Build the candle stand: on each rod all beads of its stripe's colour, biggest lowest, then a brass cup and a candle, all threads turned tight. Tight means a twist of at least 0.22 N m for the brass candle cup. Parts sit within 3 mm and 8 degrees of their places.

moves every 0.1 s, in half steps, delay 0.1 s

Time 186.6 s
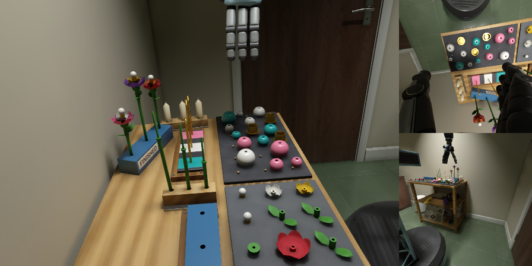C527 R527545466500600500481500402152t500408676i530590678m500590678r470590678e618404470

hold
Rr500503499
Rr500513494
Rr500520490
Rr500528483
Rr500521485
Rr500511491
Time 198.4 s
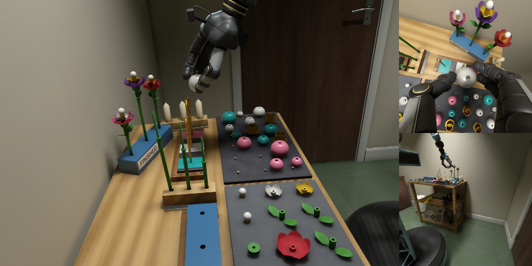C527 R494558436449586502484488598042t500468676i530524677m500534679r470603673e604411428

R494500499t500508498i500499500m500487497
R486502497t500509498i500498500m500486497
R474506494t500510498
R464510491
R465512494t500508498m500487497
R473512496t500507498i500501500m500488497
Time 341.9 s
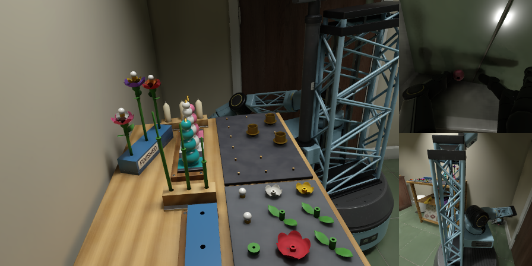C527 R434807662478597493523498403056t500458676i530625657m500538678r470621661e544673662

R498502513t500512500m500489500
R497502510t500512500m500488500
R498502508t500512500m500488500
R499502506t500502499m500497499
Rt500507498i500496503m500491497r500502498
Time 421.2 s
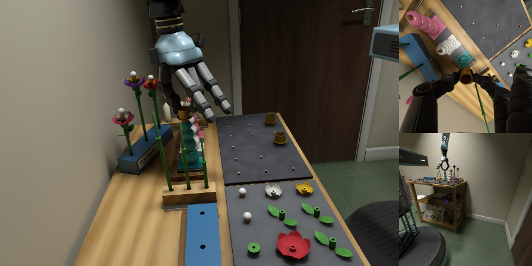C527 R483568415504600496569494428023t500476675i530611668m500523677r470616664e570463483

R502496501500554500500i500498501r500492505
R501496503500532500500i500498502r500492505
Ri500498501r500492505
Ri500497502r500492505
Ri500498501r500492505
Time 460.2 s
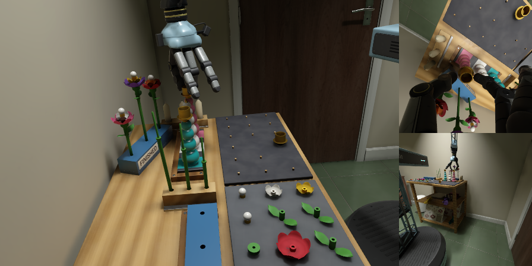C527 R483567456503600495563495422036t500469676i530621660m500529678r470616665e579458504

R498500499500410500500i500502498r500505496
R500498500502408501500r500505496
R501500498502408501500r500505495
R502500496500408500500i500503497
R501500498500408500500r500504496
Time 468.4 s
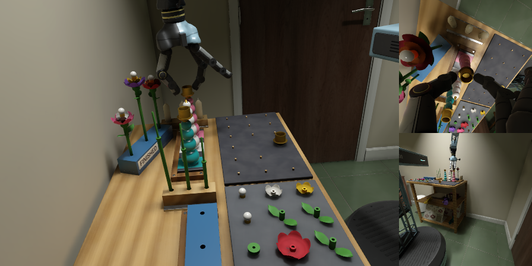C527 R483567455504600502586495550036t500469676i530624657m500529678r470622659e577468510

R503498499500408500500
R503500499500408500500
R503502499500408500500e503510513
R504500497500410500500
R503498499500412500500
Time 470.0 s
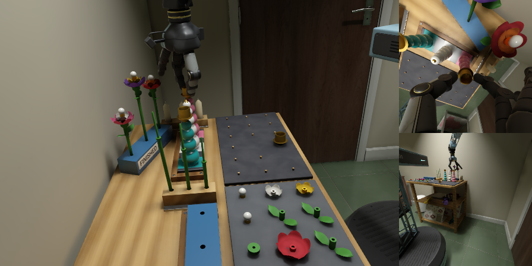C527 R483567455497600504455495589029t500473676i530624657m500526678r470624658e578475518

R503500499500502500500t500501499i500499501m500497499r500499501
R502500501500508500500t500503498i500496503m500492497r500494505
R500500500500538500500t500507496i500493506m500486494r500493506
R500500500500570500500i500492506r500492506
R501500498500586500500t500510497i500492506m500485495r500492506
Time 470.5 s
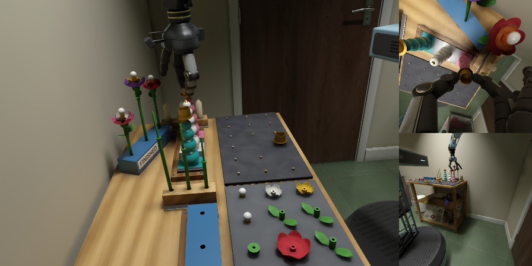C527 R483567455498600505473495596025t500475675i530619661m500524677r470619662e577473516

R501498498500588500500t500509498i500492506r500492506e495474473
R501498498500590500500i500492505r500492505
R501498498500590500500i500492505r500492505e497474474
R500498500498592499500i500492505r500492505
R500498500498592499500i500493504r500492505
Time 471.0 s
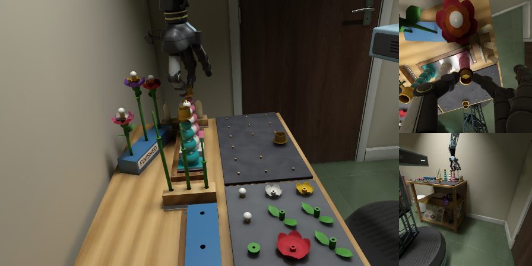C527 R483567455502600505551495586024t500476676i530607669m500524678r470607670e577467510

R501498498500592500500i500493504r500492505
R501498498500594500500i500493504r500493503
R499498497500594500500
R499498497498592499500i500494503r500497501
R499498497500592500500
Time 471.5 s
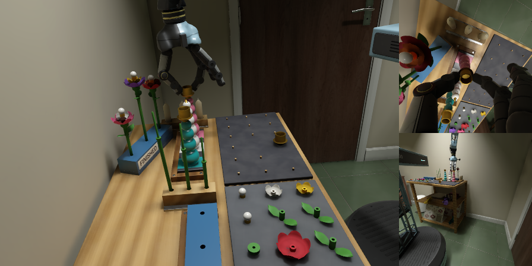C527 R483568455505600501598495518024t500476676i530598675m500524678r470596675e577463507

R499498497500592500500e505474480
R499498497500592500500
R499498497498592499500
R499498497497592501500
R499498497499592502500
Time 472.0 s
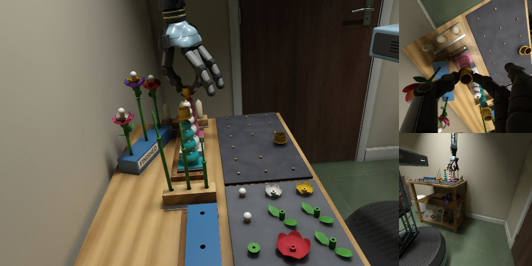C527 R483568456505600497579494439024t500476676i530595676m500524678r470596676e579456503

R501500498500594500500
R501500498500594500500e509466469
R499498497500592500500
R499498497500592500500
R501500498498592499500
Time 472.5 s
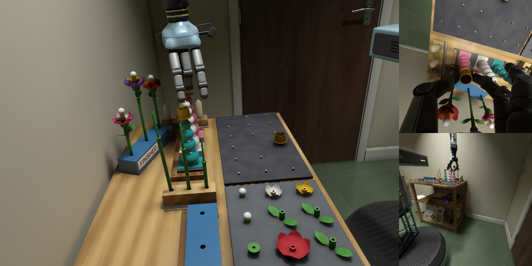C527 R483568455501600495506495400024t500476676i530594676m500524678r470596676e581448495

R501500498499588502500
R498500499499560502500
hold
hold
hold
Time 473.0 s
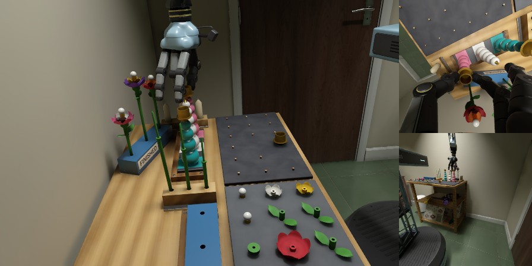C527 R483568455498600495456494411024t500475676i530594676m500524678r470596676e583444491

Rt500507497m500488496r500499500
R499500502500498500500t500503499m500496499e500506509
Rt500499500m500501500r500501500e499508515
R499500502500496500500r500501500
Rt500499500e498506513
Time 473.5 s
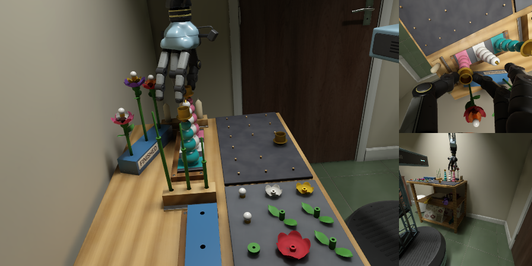C527 R483568455498600495457495410028t500474676i530594676m500525678r470596676e582445492

R498500499500492500500t500499500m500501500
R499498502500462500500t500498500m500503500
R500498500499428502500t500497500m500504500
R499500502500412500500t500497500m500502500
R497500501500408500500t500497500i500513494r500512494
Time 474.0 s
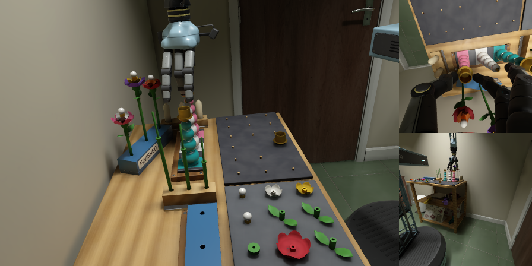C527 R483567455500600495499495400034t500471676i530594676m500529678r470596676e581450498

R498502499500408500500i500517491r500517490
R501500498500408500500t500499500i500517490r500516490e490542533
R500500500500410500500i500516489r500515489
R498500499500410500500i500514490r500513491
R499500497500410500500i500510492r500510493
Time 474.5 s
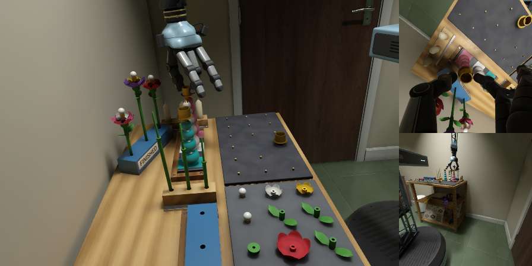C527 R483567455504600496574494433035t500469676i530620662m500528678r470619662e579460506

R501500498500408500500
R500500500499408502500i500502498r500502498
R501500498499410502500i500504496
R501498498502410501500r500503497
R501500498502410501500
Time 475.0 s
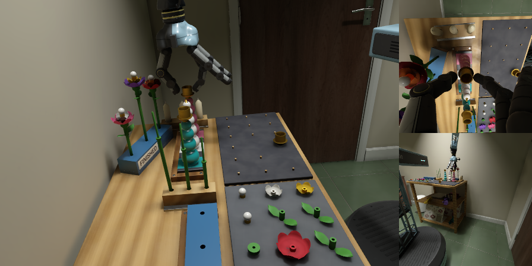C527 R483567455505600500599495510035t500469676i530622660m500528678r470622660e577467509

R501500498500408500500
R501500498500408500500
R503500499500410500500
R501500498500410500500
R503500499500410500500
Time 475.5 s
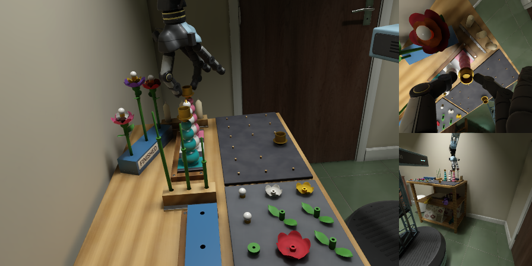C527 R483567455503600504559495580035t500469676i530622660m500528678r470622659e576472513

R503500499499410502500
R503500499499410502500
R503498499500412500500
R503500499500412500500
R503500499500412500500
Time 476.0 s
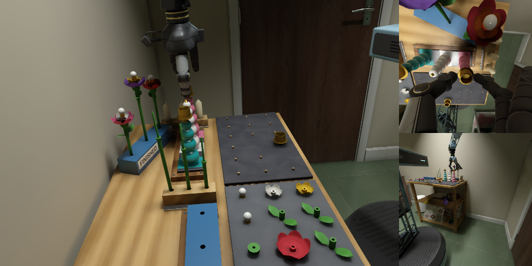C527 R483567454499600505481495598035t500469676i530622660m500528678r470622659e577476517

R503500504500416500500
R502498501500446500500
R502500501500478500500
R501500498
hold
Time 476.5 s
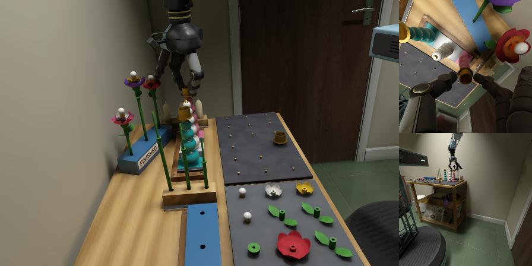C527 R483568455497600504443495582035t500469676i530622660m500528678r470622659e577479520

Rt500502500i500503497m500499500r500502498
R502498501500502500500t500505500m500495500
R502498501t500509500m500492500
R500500500500502500500t500511500m500490500r500503497
Rt500506500m500501500
R500500500500502500500t500506497i500503498m500489496r500502498
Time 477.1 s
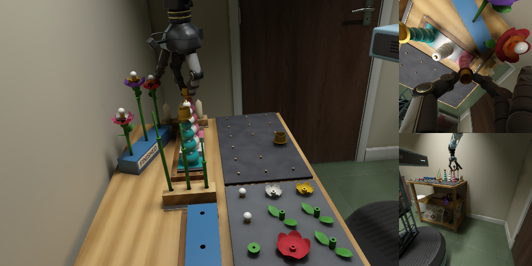C527 R483567455497600504444495583025t500475677i530621660m500525679r470621660e577478519

Rt500514494i500499501m500476490r500499501
R500500500499504502500t500521490i500495504m500464483r500495504
R502500501499508502500i500492506m500466485r500493506
R502498501500534500500t500521491i500492506r500492506
R500498500501566498500t500519493i500492506m500469487r500493505
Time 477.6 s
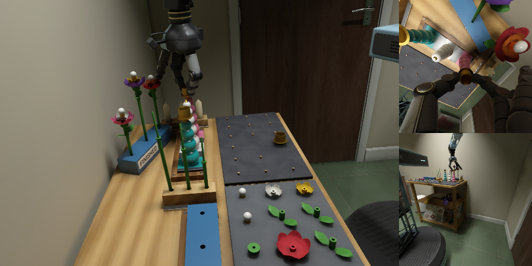C527 R483568455497600504449495586023t500477675i530616665m500524678r470615665e577478519

R500498500500584500500t500521492i500492505m500466485r500495503
R500498500500588500500i500492505e497468474
R500498500500590500500i500493504r500501499
R500498500500592500500i500493504
R500498500500590500500
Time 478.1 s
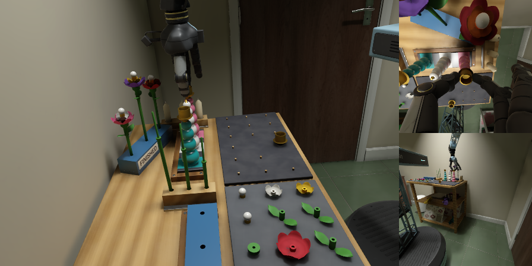C527 R483568455501600505523495597023t500477676i530605672m500524678r470603673e577472513

R500498500500590500500i500495503
R501498498500590500500e501478480
R501498498500590500500
R501498498500592500500
R501498498498592499500
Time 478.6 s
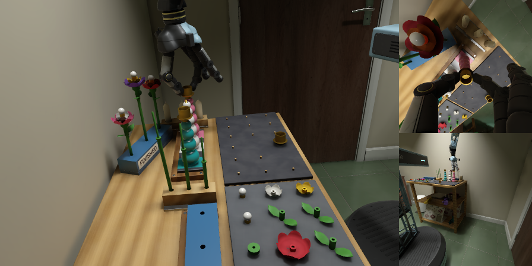C527 R483568455504600503587495548023t500477676i530599675m500524678r470603674e577467509

R501498498498594499500
R499498497500594500500
R499498497500594500500
R499498497500594500500
R499498497499594502500
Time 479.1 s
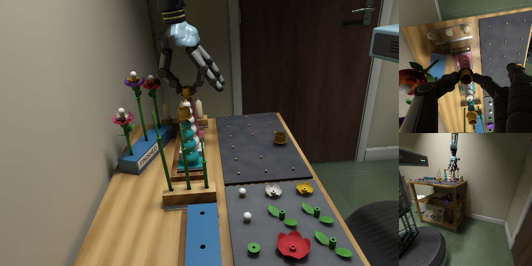C527 R483568456505600498594494466023t500477676i530599675m500524678r470603674e578461506

R501498498500594500500
R500498500500594500500e509466478
R502498501500588500500t500519492m500470487r500505497
R502498501500574500500t500520491m500466485
R502498501500558500500t500521491m500467485
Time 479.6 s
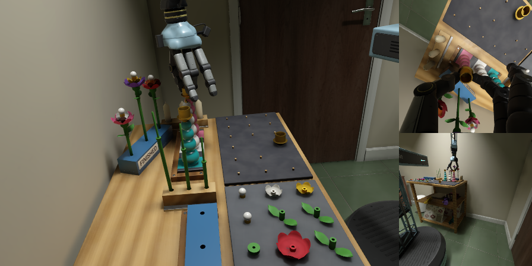C527 R483568455502600495539495408022t500477676i530599675m500523678r470604673e580454501

R500498500499542502500
R502498501500528500500
R504498500500516500500
R503498499500508500500
R503498499500504500500
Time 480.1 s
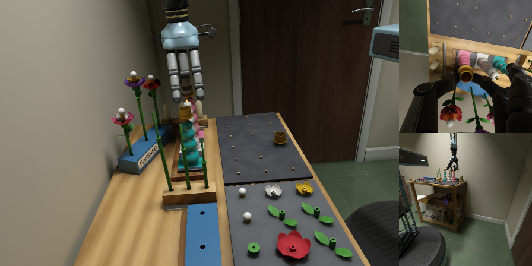C527 R483568455500600495512495401021t500477675i530599675m500522678r470608671e581451499

hold
hold
Rt500512496m500481493
R504500502500498500500t500501500m500498500
Rt500499500m500501500
hold
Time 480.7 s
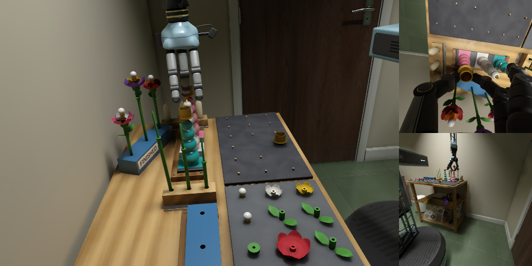C527 R483568455500600495511495401025t500476676i530599675m500524678r470608671e581451499

R503500499501498498500t500499499m500500499
R503500499500490500500
R503500499500462500500t500496500m500503500
R500498500500432500500t500495500i500513492m500504500r500508494
R498500499500414500500t500494500i500519488m500504500r500507495
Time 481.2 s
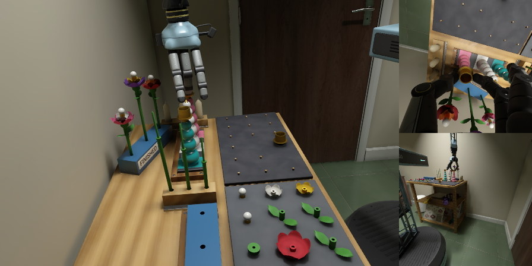C527 R483568455502600495536495407031t500472676i530601674m500527678r470609670e580454502

R498500499500410500500t500497500i500519487m500501500r500513490
R498500499500408500500t500499500i500512491
R499500497500414500500r500506495
R500500500500446500500i500505496r500505495
Ri500505496r500505496
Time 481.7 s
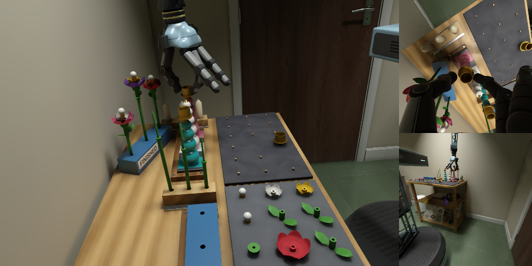C527 R483568455505600497589494455036t500469676i530619662m500528678r470620661e578462506

R502498501502498501500i500505496
Ri500503497
hold
Rt500501500m500499500
R502500501t500505500i500501499m500495500
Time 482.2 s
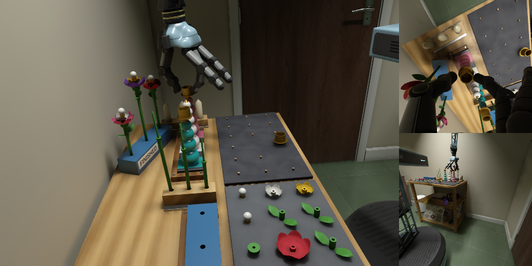C527 R483568455505600498590495456035t500469676i530624657m500528678r470625657e578461506

R504500500500502500500t500508500m500492500
Rt500510500m500490500
R502498501500502500500t500501500m500497499
Rt500507497i500495504m500486494r500496503
R502500501500502500500t500515493i500493506m500474488r500493506
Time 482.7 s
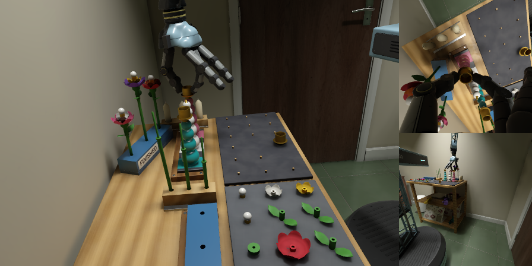C527 R483568455505600498589495455025t500474676i530623658m500524678r470624658e578461506

Rt500519492i500492506m500469486r500493506
R500498500500508500500i500492506r500492506e503492495
R502498501500540500500t500520492i500492506m500468486r500492506e505482489
R501498503500570500500i500492505r500492506
R501498503498568499500i500492505r500492505
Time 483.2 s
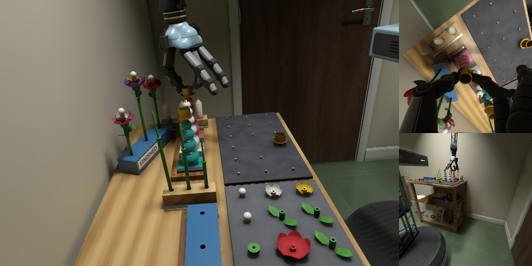C527 R483568455504600497574495433022t500476675i530611667m500522677r470612667e579458504

R500498500499546502500i500492505r500492505
R502498501500526500500i500492505r500493504
R502498501500514500500i500492505r500492504
Ri500492504
Rr500494503
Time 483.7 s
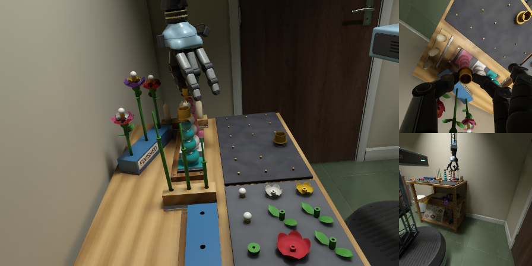C527 R483568455503600495556495417023t500476675i530599675m500522677r470600674e580456503

Rr500494502
Ri500498501
hold
hold
R502498501500538500500
R502498501500576500500
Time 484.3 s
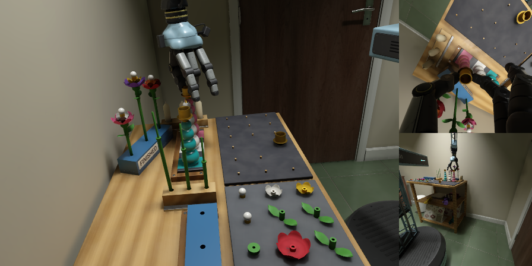C527 R483568455503600495554495416023t500476675i530595676m500522677r470594676e580455503

R504496502500576500500
R502498501500552500500
R499498502500530500500
R497498501500516500500
R497498501499508502500
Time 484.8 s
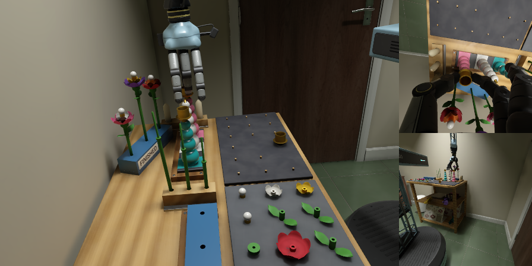C527 R484568455501600495509495401022t500476675i530595676m500522677r470594676e581451500

hold
R500500500500502500500
hold
Rt500518493m500471487
Rt500509497m500486495
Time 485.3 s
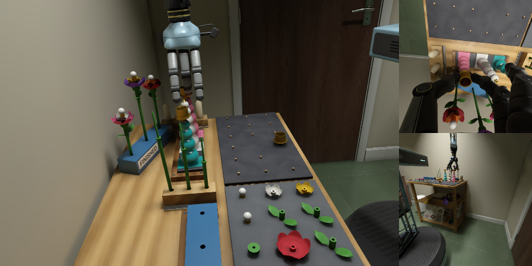C527 R484568455500600495507495400023t500475675i530595676m500523678r470594676e581451499

Rt500499500m500499500
Rm500501500
hold
R497500501t500499500
Rt500498500i500504498m500501500r500504498
R504496497500498500500t500494500i500507497m500504499r500507497
R513494497500492500500t500490501i500517491m500508500r500515492
R531496491500476500500t500492501i500518489m500508500r500521488
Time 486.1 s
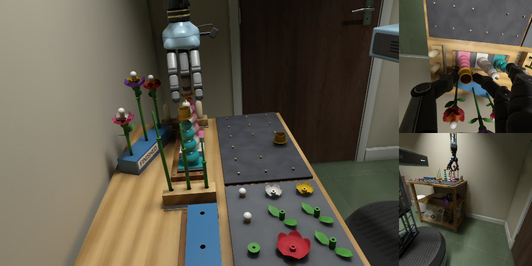C527 R484567455501600495508495400031t500471675i530600674m500527677r470599674e582450500

R553502484500460500500t500496501i500518487m500505501r500516490
R575512475500446500500m500501500r500512492
R593522470500434500500i500509493r500509493
R602530470500426500500
R603534468500426500500i500503497e524484523
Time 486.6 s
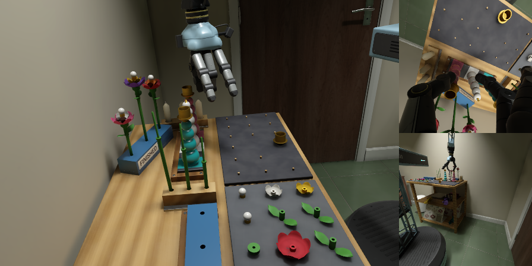C527 R502571450502600496551495414043t500466676i530623659m500532678r470622660e588445506

R601534467500426500500r500502498e520488519
R602532466499426497500e515494519
R604532466499426497500i500501499e513498520
R603532468501426498500
R596534467500430500500
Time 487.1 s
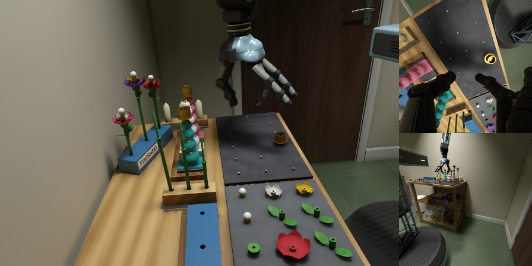C527 R529580442504600498594495466043t500466676i530624657m500532678r470624657e593442510

R588536472498436499500
R569540478499452497500
R545544486501470498500
R522538491501484498500
R508528497
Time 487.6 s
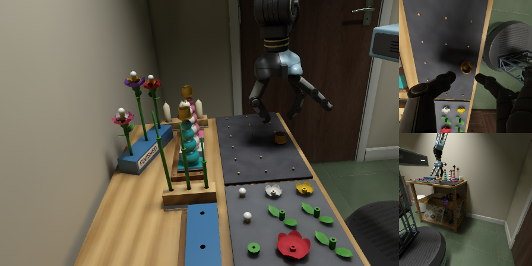C527 R547590436505600501599495510043t500466676i530625657m500532678r470625657e590446510

R502516501
hold
hold
hold
hold
R499518502t500502500m500499500
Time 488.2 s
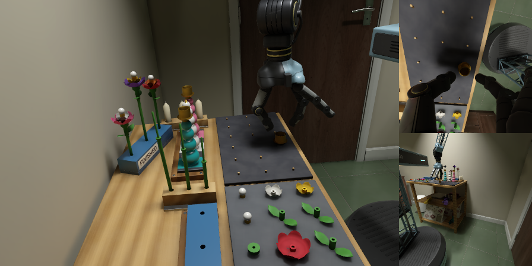C527 R547593436505600501599495511043t500466676i530625657m500532678r470625657e589447510

R499536502t500506500m500495500
R500544500t500509500m500492500
R501536498t500511500m500489500
R500520500t500511500m500489500
R500508500t500502499i500499501m500498499r500499501
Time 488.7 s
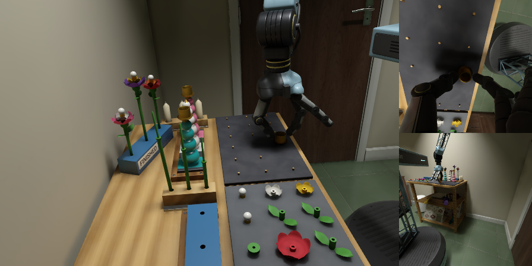C527 R547601436505600501599495511026t500474676i530625657m500524678r470625657e584453509

Rt500503498i500496504m500493497r500495504
Rt500507497i500493506m500487495r500493506
Ri500493506m500486495r500492506
Rt500509497i500492506m500485495r500492506
R500494500i500492506r500492506
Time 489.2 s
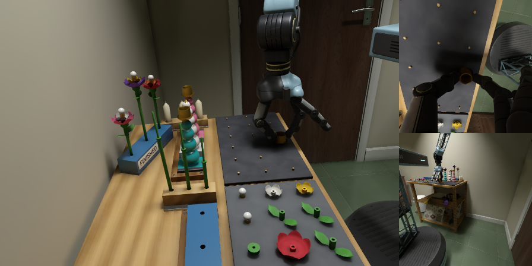C527 R547602436505600501599495511024t500476676i530618663m500524677r470617663e584453509

R498488499500498500500i500492506m500486496r500492505
R489474499499488502500i500492505r500492505
R475460501500478500500i500492505r500492505
R454446502500464500500i500492505r500492505
R436438499500450500500i500492505r500492505
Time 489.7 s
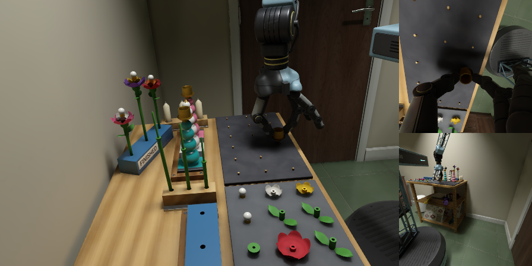C527 R543595436505600501597495522024t500476675i530606671m500523678r470605671e586451511

R424434500500438500500i500494503r500492504
R418434499500434500500
R415434500500432500500
R414434498500432500500i500497501r500498501
R416434499499432502500
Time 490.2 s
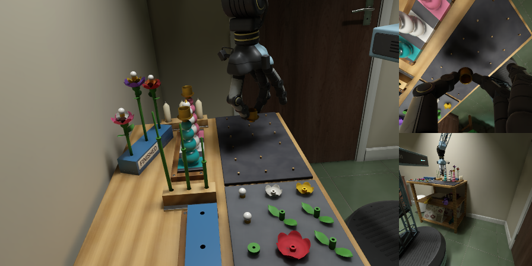C527 R523578436504600503569495572024t500476676i530598675m500523678r470596676e584457514

R415432500501432503500i500497501
R415432500501430503500
R416434499499432502500
R420440500499436502500
R426446501501444503500
